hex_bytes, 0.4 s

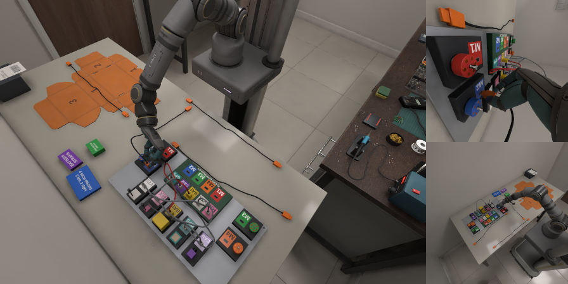R -177 643 365, -41 71 -57, 81 -1 -58, 5, tips 16 28 104, 13 52 105, 6 38 53. Base. Camera 696, 4 82 58, 100 -5 0

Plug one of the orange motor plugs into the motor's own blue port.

82B7FD8307E27F5848FFF800800800800800800800800800800800800
